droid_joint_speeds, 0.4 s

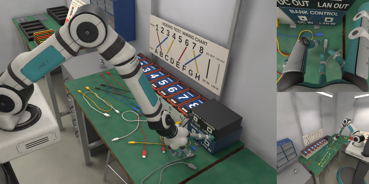R joints 30 46 109 116 16 -1, 628 -249 64, 57 -4 -82, -65 -63 -42, 35, tips 0 -26 147, 110 -36 132, 15 21 147, -15 21 146, -113 -37 129. Torso joints 737. Base. Camera 74 -789 861, 42 71 -57, 86 -52 -1

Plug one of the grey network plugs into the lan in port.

[0.00, 0.09, -0.01, 0.68, 0.11, 0.60, 0.79, 0.000, 0.000, 0.000, 0.002, 0.000, -0.002, 0.000, 0.000, 0.000, 0.002, -0.003, -0.001, 0.000, 0.000, 0.000, 0.000, 0.000, 0.000, 0.000]
